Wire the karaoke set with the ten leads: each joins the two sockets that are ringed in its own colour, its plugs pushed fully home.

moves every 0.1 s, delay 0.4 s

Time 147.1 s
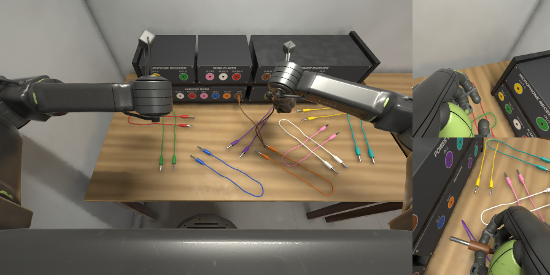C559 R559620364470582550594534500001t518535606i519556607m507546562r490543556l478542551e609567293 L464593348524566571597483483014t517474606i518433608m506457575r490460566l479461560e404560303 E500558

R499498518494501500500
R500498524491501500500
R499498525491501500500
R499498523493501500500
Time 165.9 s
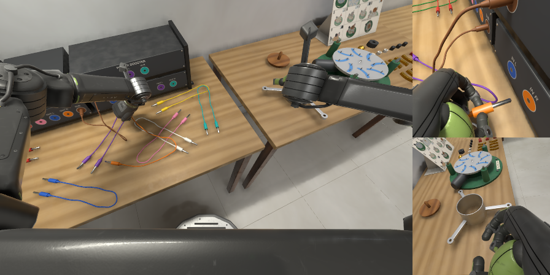C559 R561593358475566571597517517014t517527606i517568608m506544574r490540566l478539559e616558288 L419647375494586550590482541001t518465606i519443608m507454561r489456555l478457550e412558308 E500558

hold
hold
hold
hold
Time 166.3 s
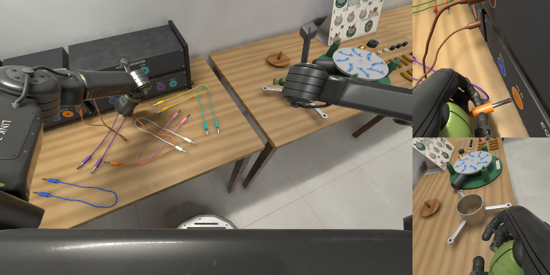C559 R561593358475566571597517517014t517527606i517568608m506544574r490540566l478539559e616558288 L418648379496589545589483542001t518465606i519443608m506455562r490456556l478458550e416561309 E500558

L499499499
L498499500
hold
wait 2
L500498500
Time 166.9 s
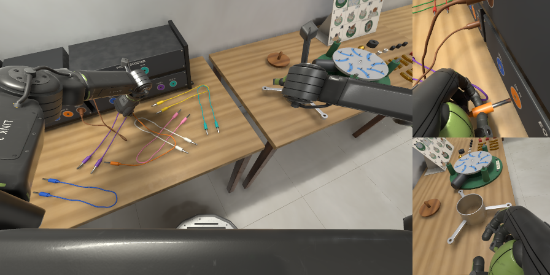C559 R561593358475566571597517517014t517527606i517568608m506544574r490540566l478539559e616558288 L418647379496589545589483542001t518465606i519443608m506455562r490456556l478458550e417561309 E500558

L500498501
L498499504500499499500
L497499506
L497498507
L497498507
L497499508
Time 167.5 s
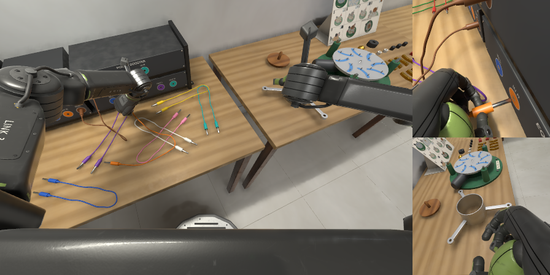C559 R561593358475566571597517517014t517527606i517568608m506544574r490540566l478539559e616558288 L418647380496589545589483542001t518465606i519443608m506455562r490456556l478458550e417561310 E500558

L496499509
L495498511502500501500t502483491i504518488m500500501l500501501
L495498512t503480489i505520485
L496498510t504478486i506523482
